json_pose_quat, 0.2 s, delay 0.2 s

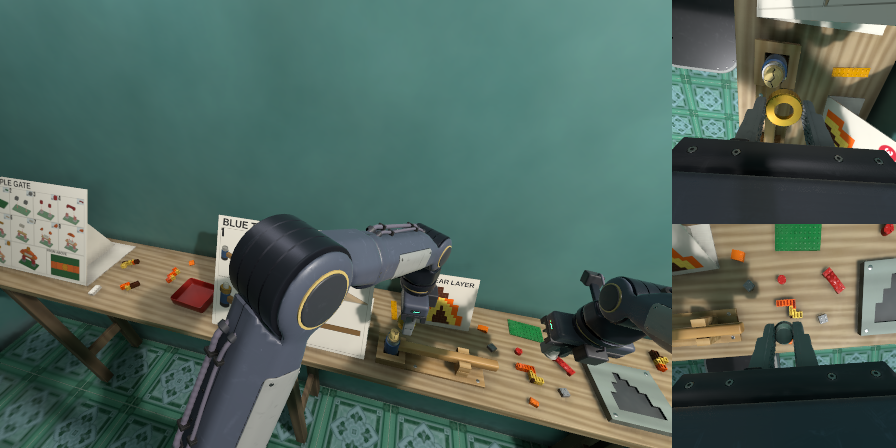R 455 -331 141, 26 0 -97, 0 -100 0, 19. L 463 -43 122, -1 0 -100, 100 4 -1, 39. Base. Camera 57 20 680, 78 20 -60, 25 -97 0
{"right": {"position": [0.455, -0.331, 0.141], "rotation": [0.000, -0.991, 0.001, -0.132], "gripper": 0.019}, "left": {"position": [0.463, -0.043, 0.122], "rotation": [0.002, -0.691, -0.723, 0.004], "gripper": 0.039}, "base": [0.000, 0.000, 0.000]}

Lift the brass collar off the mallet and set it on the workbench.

{"right": {"gripper": 0.000}, "left": {"position": [0.481, -0.067, 0.117], "rotation": [0.001, -0.865, -0.503, 0.003], "gripper": 0.000}}
